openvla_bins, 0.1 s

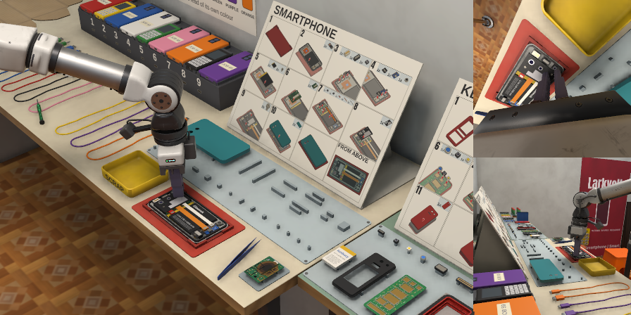R -117 61 1573, 8 82 57, -3 -57 82, 11. Camera 949, -5 -83 -56

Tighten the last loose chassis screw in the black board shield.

128 128 129 125 91 103 31
